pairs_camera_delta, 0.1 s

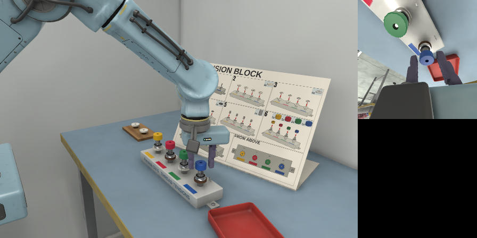R 35 104 702, -1 94 34, 99 -4 13, 36. Camera 427, 0 -94 -34

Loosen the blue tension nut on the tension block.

position x=+1 y=-3 z=+7 rotation rx=-0.1 ry=+25.4 rz=+9.1
